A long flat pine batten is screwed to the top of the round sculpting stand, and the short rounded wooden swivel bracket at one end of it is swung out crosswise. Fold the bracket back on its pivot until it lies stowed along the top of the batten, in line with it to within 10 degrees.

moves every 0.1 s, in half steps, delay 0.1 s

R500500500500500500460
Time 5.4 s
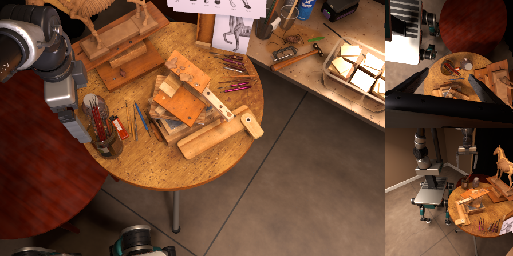C567 R435681334500600500481500598128e429573254

R512496497502500500460
R530490491504498500460
R559484485508498502460
R583480480510498504460
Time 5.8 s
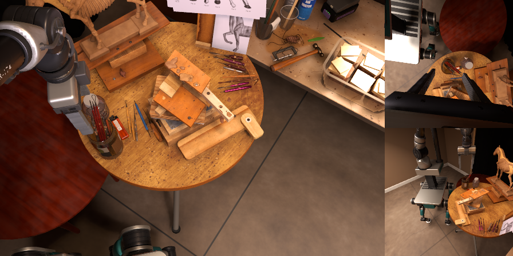C567 R439679333500600502480498598066e430573252

R605478475514496505460
R623478474516496505460
R633482474518496505474
R641488477518496505500
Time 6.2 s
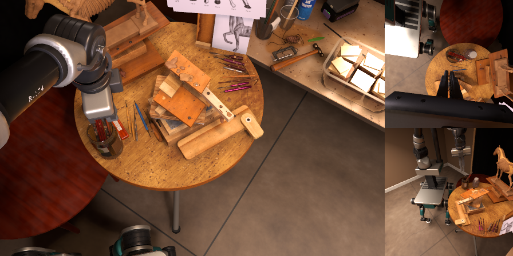C567 R461676329496599512478488597000e434570245

R643496479518496505500
R645500481518496505500
R645506485518496505500
R645512491518496503500
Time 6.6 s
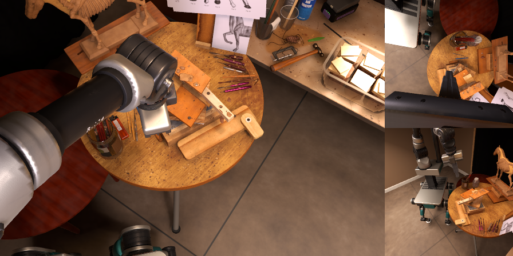C567 R484676326492597521476477594000e442572244

R644520495520496503500
R642528499520496505500
R642536505520496505500
R640542511520494505500
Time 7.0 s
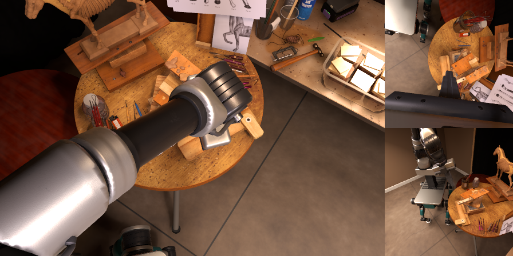C567 R508680326489594532474467591000e456577247

R635550521522494505500
R631558526522496505500
R622566536524496505500
R614574548524496505500
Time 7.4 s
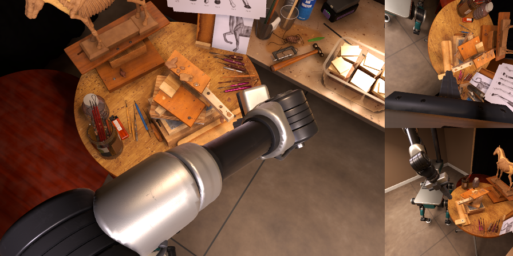C567 R527688330485590541473457586000e474590251

R601584559524496505500
R587592570524496505500
R568594575524496505500
R548588576522496503500
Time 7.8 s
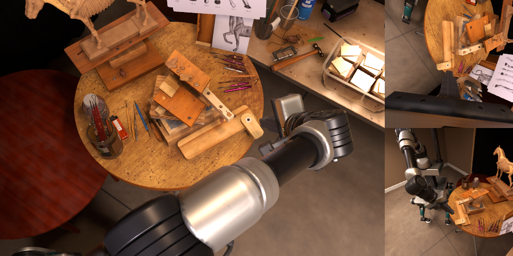C567 R543705342479583552472444578000e491611255

R531576570518496503500
R515560561514498503500
R508542544510500502500
R503522526506500500500
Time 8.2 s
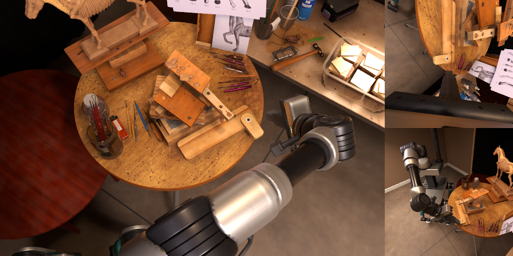C567 R546714351477578558472438573000e497628259

hold
hold
hold
hold
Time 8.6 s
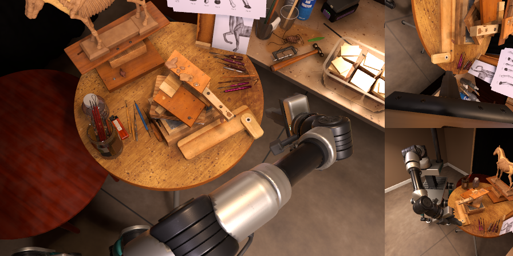C567 R546715352477578559472437572000e497629259

R508522492
R517544485
R519564485
R510568491
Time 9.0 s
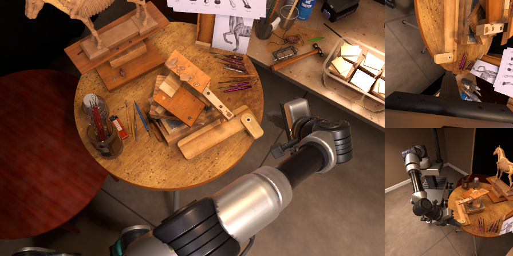C567 R548720350477578559472437573000e499634259

R500560494
R492548492
R483532485
R475518477
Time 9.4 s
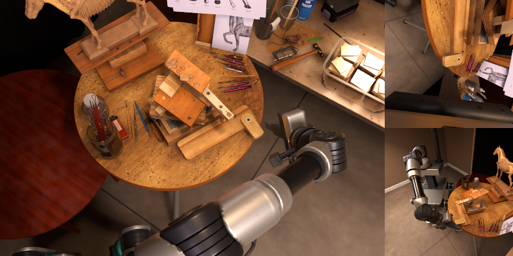C567 R547729348477578559472437572000e500637259

R473508471e497454482
R472502467e495450482
R470500464
R466500466
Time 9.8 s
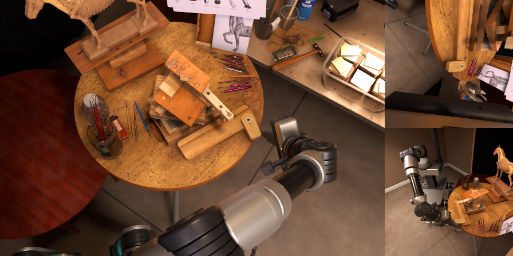C567 R542730343478578559472437572000e499629255

R461500472
R455500482
R450500490
R450500498
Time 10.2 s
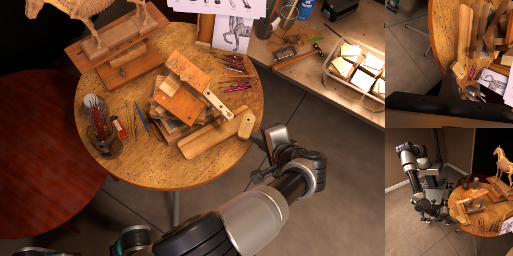C567 R535730340478578559472437572000e498622252

R454500506
R461500510
R473500511
R484498507
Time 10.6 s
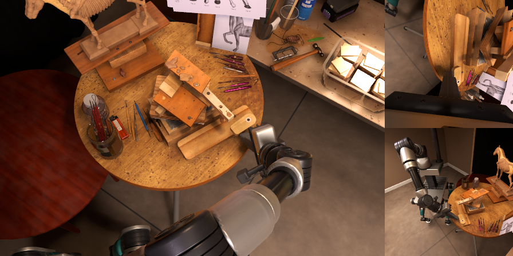C567 R529730341478578559472437573000e497619252

R496496498
R503490488
R513470473
R526452457
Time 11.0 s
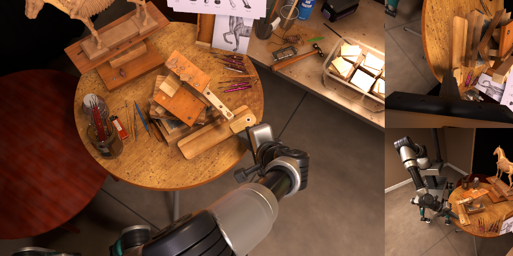C567 R530727339478578559472437573000e496617251

R530438451
R528434455
R520452469
hold
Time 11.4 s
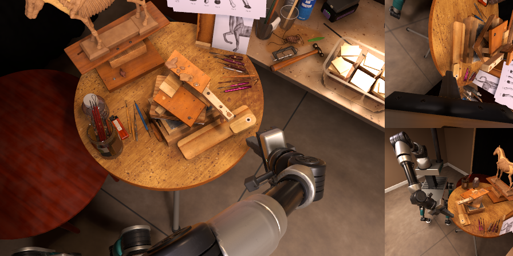C567 R534718332478578559472437573000e495611246

hold
hold
hold
hold
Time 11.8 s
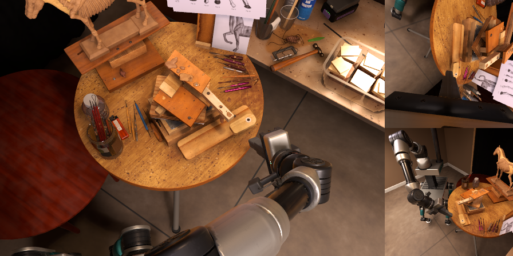C567 R535717332477578559472437573000e495610246

R505490486500500500540
R509478472500500500540
R514464453500500500540
R517456441500500500540
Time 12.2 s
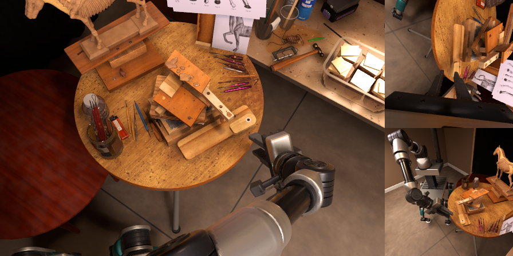C567 R536714327477578559472437573061e495608243

R521450433500500500540
R519450435500500500540
R517460447500500500538
R512470461
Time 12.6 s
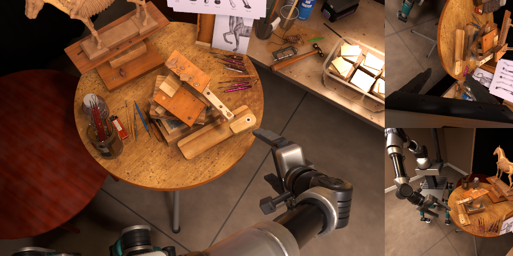C567 R539706317478578559472437572128e493602237

R507484476
hold
hold
hold
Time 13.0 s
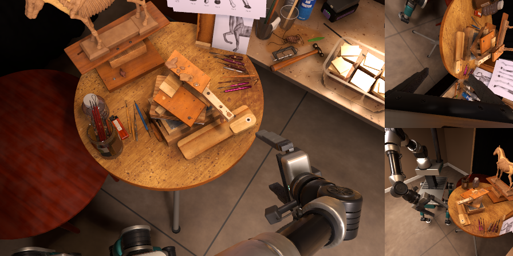C567 R540705315478578559472437572128e492601235

hold
hold
R500500500
hold
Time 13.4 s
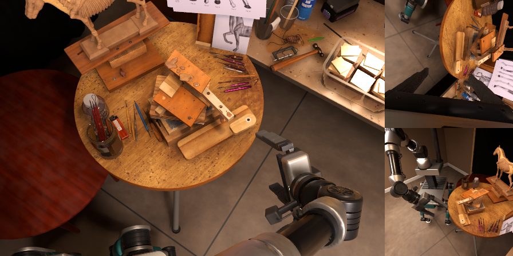C567 R540705314478578559472437573128e492601235

hold
hold
hold
hold
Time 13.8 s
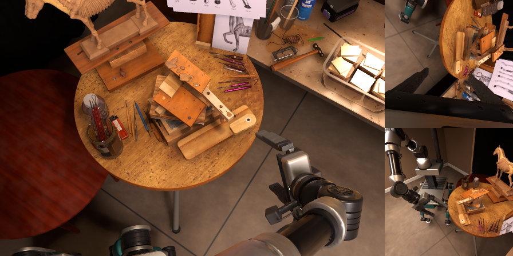C567 R540705314478578559472437572128e492601235

hold
hold
hold
hold
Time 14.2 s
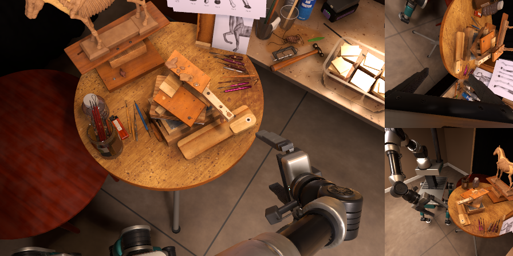C567 R540705314478578559472437573128e492601235

hold
hold
hold
hold
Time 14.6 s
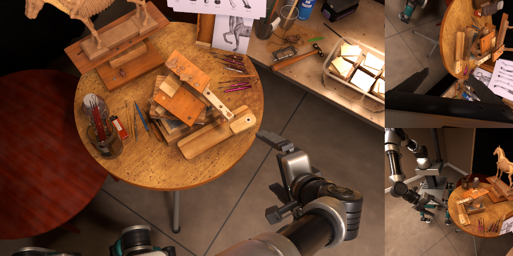C567 R540705314478578559472437573128e492601235

done
